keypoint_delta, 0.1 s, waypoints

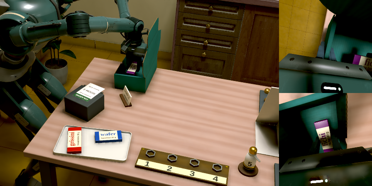R 9 914 1549, 0 100 0, -97 0 26, 36. L 60 952 1664, 42 90 -11, -25 0 -97, 9. Base. Camera 977, 2 56 83, 100 -4 0

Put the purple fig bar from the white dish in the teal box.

R500538501497500502505501500 L498505501505499508500499491 B500500500
